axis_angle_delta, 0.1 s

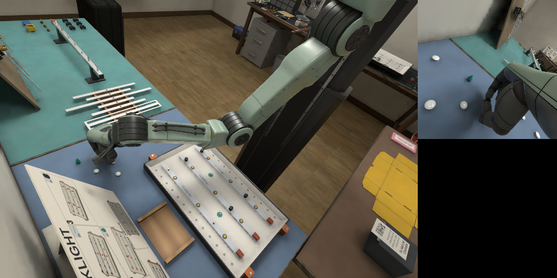R 602 -364 822, 1 -5 -100, 3 -100 5, 1, tips 22 40 129, 24 68 131, 8 52 83, -13 49 74. Base. Camera 815 106 1469, -63 -32 -70, -64 74 23

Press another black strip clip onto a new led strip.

position: -2.3 3.5 1.1; rotation: 0.00 0.03 1.00 7.6; gripper: 0.0; thumb: 0.0 0.2 -0.1; index: 0.1 -0.3 -0.1; middle: 0.0 0.0 0.0; ring: 0.0 -0.1 0.1
